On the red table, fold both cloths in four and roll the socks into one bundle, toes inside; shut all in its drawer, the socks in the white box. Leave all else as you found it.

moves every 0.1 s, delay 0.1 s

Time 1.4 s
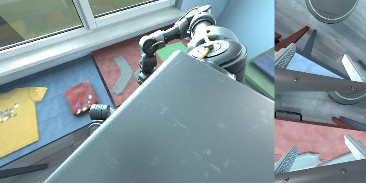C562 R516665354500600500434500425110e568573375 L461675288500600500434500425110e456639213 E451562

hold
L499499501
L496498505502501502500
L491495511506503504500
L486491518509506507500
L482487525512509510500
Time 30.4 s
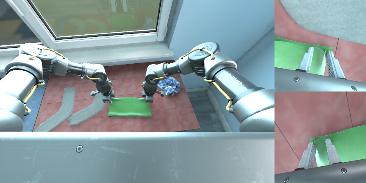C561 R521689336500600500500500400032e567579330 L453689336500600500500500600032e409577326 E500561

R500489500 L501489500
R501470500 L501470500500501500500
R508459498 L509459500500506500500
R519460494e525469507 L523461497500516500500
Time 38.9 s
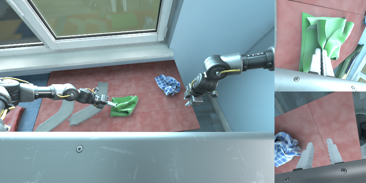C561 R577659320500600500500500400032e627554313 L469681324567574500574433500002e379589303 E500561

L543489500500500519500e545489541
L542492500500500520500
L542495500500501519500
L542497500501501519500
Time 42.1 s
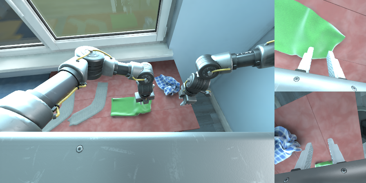C561 R565660323500600500498500400037e613558323 L507673327503600501594497533034e445580329 E500561

R451504510500502500500 L433489512499459501500e437486506
R453504509500502500503 L435488511499459501500e437489500
R453505509500502500500 L435488511498459501500e438487496
R451504510500502500500 L434488512498460501504e441480494
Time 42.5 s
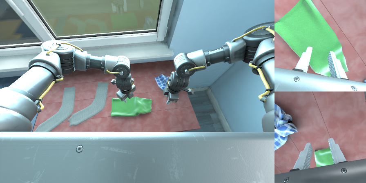C561 R545662327500600500496500400040e593561330 L479669332502600501560498580038e419575329 E500561

R450504510500502500500 L433489512499460501500e444481490
R455504509500502500500 L440490511499463501500
R473503505 L463493506499477501500
R491501501501501500503
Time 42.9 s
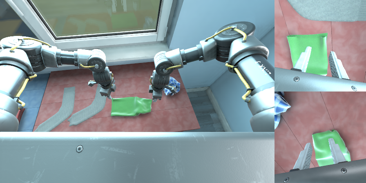C561 R526664331501600499493499400040e578563333 L453664336501600500508500600042e400569324 E500561

hold
R503500500500500501500 L503500500
hold
hold
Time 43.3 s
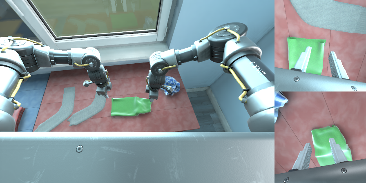C561 R525664331500600500492500400043e576564333 L452664337500600500508500600042e399569324 E500561

hold
hold
hold
hold
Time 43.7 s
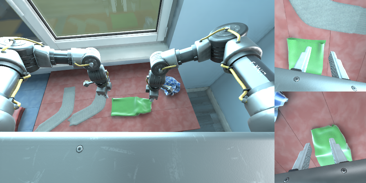C561 R525664331500600500492500400043e577564333 L453664337500600500508500600042e400569325 E500561

hold
hold
R499499500
R498499501
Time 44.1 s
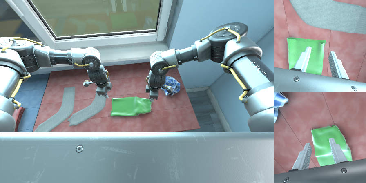C561 R525664331500600500492500400043e577563333 L453664336500600500508500600042e400569324 E500561

hold
R500500500
hold
hold
R499523504499502500500 L506521502500495500497
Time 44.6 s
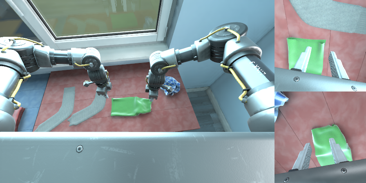C561 R525664331500600500492500400043e577563333 L453664336500600500508500600042e400569324 E500561

R498546508498504500500e491531494 L513542503500490500500
R499557510497504501500e488538492 L516554503500488500500
R499554511498504501500e488536490 L515551505501488500497
R499543507e489529491 L509541503501492500500
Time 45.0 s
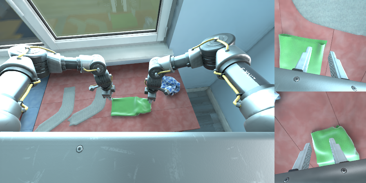C561 R524681334500600496487496401043e572577330 L458680338500600499495501600036e408582323 E500561

R499529502 L504528500501496500500
R500515500501501500500 L500515499
R500505500500501500460 L500505499501500500464
R500503500500500500490
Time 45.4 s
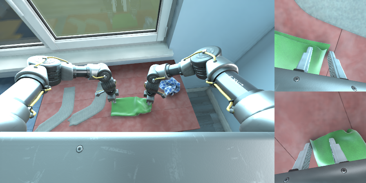C561 R524691336500600496485496401043e570582329 L459691339500600500489500599030e411587322 E500561

R500503500500500500490
R500503498499500500490
R501503500500500500490
R501503500500500500490
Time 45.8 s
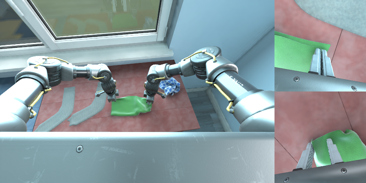C561 R524691336500600496485496401024e570582329 L459691338500600500489500599002e411587322 E500561

R501503500500500500490 L500500501
R501503500500500500490
R501503500500500500493
R501503500500501500493
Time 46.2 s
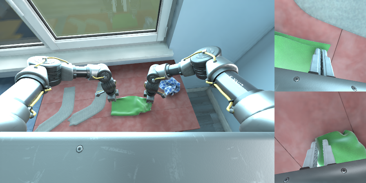C561 R524691336500600496486496401010e570582329 L459690338500600500489500599002e411587322 E500561

R501502499 L500498500
R501492497501500500500 L501489498
R501481496502500500500 L501479497
R500474495503500500500 L500474496
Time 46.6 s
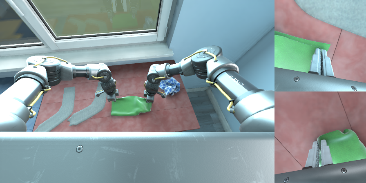C561 R524689335499600497485497401004e572580329 L460687338500600500489500599002e409585322 E500561

R499474495503500499495 L500475495
R499483497 L500484497
R500493499 L500494499
hold
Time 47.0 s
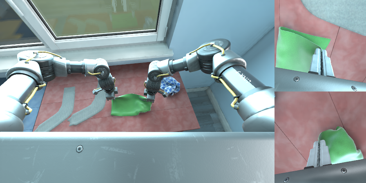C561 R524680334500600500485500401003e573576331 L460679337500600500489499599002e408581324 E500561

hold
hold
hold
hold
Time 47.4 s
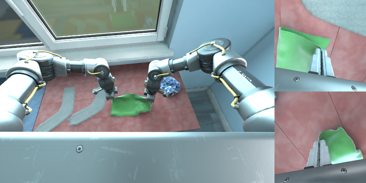C561 R524680333500600500485500401003e573575331 L460679336500600500489500599002e407581323 E500561

R499478509500498500500e501481505 L498478508500501500500
R499456518500497500500e503463509 L497456516
R499443523500497500500e504455510 L496444521500502500500e496452513
R499444522500497500500e504457507 L495444519499503500500e496449512
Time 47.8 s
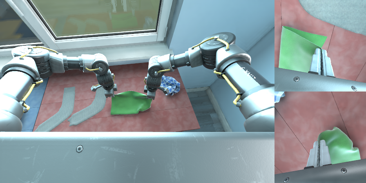C561 R523666339500600500488500401003e575564333 L459665341500600501491499600002e406571326 E500561

R499444522500496500500e502458505 L496444520e499446510
R498444522499496500500e501459503 L496444520500502500500e500447507
R498444522499496500500 L495445520500503500500
R499444523500497500500 L495445520e501446500
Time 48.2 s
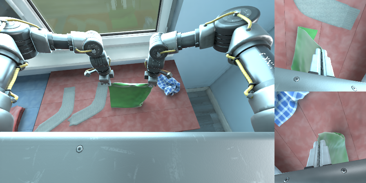C561 R523646347500600500493500400003e575547335 L457645349500600501494499600002e404549329 E500561

R499445522500497500500e495453497 L495445520499502500500e507440499
R499445522500496500500e491449495 L496444520500503501500e507445496
R499443523500496500500e490452493 L496444520e505455494
R498449520500497500500 L496450517500502500500e506459492
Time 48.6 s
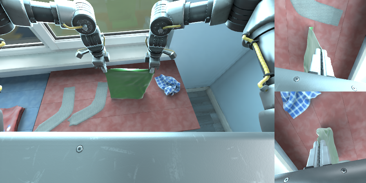C561 R522622357500600500498500400003e573528333 L455622357500600500498500600002e407528328 E500561

R498466513 L497466512e506469494
R500490502500499499500 L499490503
R501515486 L500515486
R501531472 L500530471
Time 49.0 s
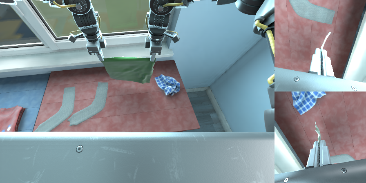C561 R522612360500600500500500400003e573523332 L454612360501600500499500600002e407521327 E500561

R500538463 L499537463
R500537461 L499537461
R500537461 L499537461
R501537462 L500537462
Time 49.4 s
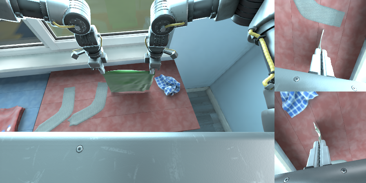C561 R522627345500600500500500400003e576534334 L454627345500600501499499600002e402532327 E500561

R501536462 L500536462
R500535461e497525503 L500535460
R500532458e492523502 L500533458
R500530455 L500531456
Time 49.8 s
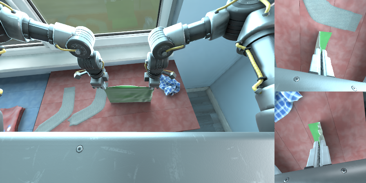C561 R522642329500600500500500400003e574545335 L454642329500600500499500600002e401544328 E500561

R500527454 L499527455
R500526454 L499525454
R500525454 L500525453
R501525453 L500526452
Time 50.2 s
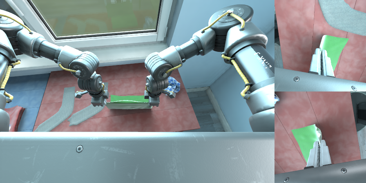C561 R522653310500600500500500400003e568557335 L454653310501600501499499600002e404556329 E500561

R500525452 L500525452
R500523456e474530493 L500523456e523534501
R500514472 L500514472e517521500
R500505489 L500505489
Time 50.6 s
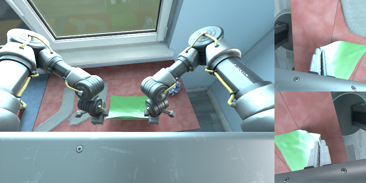C561 R522663292500600500500500400003e559569332 L454663292501600501499499600002e412570329 E500561

hold
hold
hold
hold
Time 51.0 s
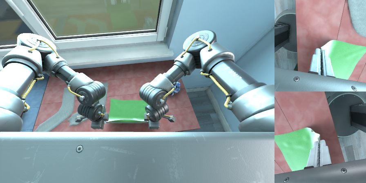C561 R522664291500600500500500400003e558570332 L454664290500600500499500600002e412570329 E500561

hold
R501500500
hold
R501500500
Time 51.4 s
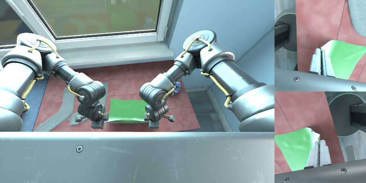C561 R522664291500600500500500400003e559570332 L454664291500600500499500600002e412570329 E500561

hold
hold
R500501515500501500500 L499501518500502501500
R500503531500502500500 L499503537500503501500
